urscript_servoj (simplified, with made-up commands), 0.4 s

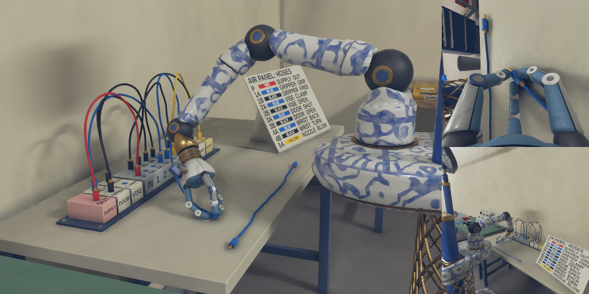R joints 17 73 28 78 4 66 43, 471 137 16, -50 51 -70, 50 -50 -71, 18, tips 0 -18 146, 16 5 146, -15 5 145. Torso joints 595. Base. Camera 110 1279 530, 27 -92 -27, -96 -27 -3
servoj([0.2885, 1.2771, 0.4913, 1.3532, 0.0772, 1.1456, 0.7461])
rq_move(223)
set_thumb([0.000, -0.018, 0.146])
set_index([0.016, 0.005, 0.146])
set_middle([-0.015, 0.005, 0.145])
set_torso([0.595])
set_base([0.000, 0.000, 0.0000])

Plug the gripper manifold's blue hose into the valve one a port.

servoj([0.2865, 1.2826, 0.4904, 1.3524, 0.0768, 1.1420, 0.7461])
rq_move(255)
set_thumb([0.000, -0.005, 0.141])
set_index([0.001, 0.001, 0.138])
set_middle([-0.001, 0.001, 0.138])
set_base([0.000, 0.000, 0.0001])
